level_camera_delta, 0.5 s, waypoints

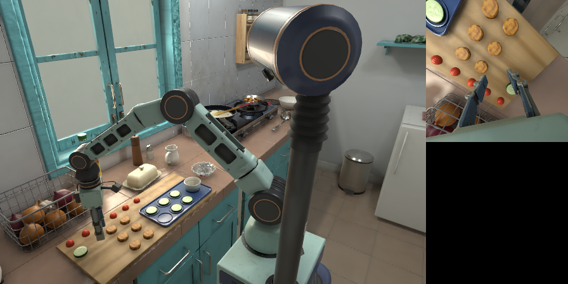R -392 679 752, 1 100 0, 31 0 -95, 56. Base. Camera 750, 0 42 91, 100 0 0

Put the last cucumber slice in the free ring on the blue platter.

R450505448500500501500 B500500500
